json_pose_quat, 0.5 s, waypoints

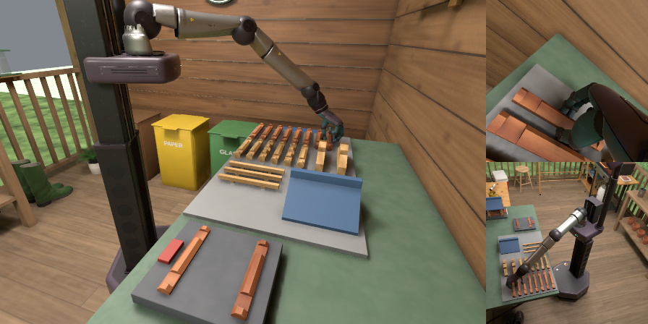R 791 42 34, 0 0 -100, 92 -40 0, 22, tips 15 27 125, 24 64 126, 6 64 126, -10 41 65, -21 39 59. Base. Camera 305 -966 438, 9 89 -45, 100 -9 2
{"arm": {"position": [0.791, 0.042, 0.034], "rotation": [0.001, -0.836, -0.549, 0.001], "gripper": 0.022, "thumb": [0.015, 0.027, 0.125], "index": [0.024, 0.064, 0.126], "middle": [0.006, 0.064, 0.126], "ring": [-0.010, 0.041, 0.065], "little": [-0.021, 0.039, 0.059]}, "base": [0.000, 0.000, 0.000]}

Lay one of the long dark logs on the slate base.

{"arm": {"position": [0.781, 0.027, 0.096], "rotation": [0.001, -0.847, -0.532, 0.001], "gripper": 0.006, "thumb": [0.017, 0.051, 0.117], "index": [0.022, 0.051, 0.122], "middle": [0.006, 0.053, 0.121], "ring": [-0.010, 0.040, 0.059], "little": [-0.021, 0.040, 0.055]}}
